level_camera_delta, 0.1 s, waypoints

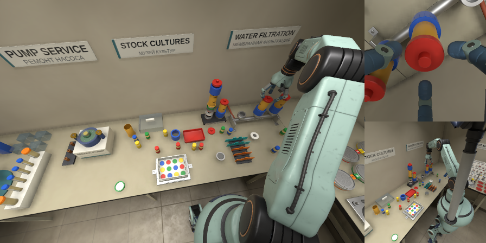R 490 530 554, -1 100 1, -55 -1 83, 57, tips 0 -37 146, 31 19 146, -31 18 146. Base. Head -9 54. Camera 769, 0 81 58, 100 0 0

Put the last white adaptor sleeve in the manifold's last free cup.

R500479491499500500501t500500500i501500500m500500500 B500500500
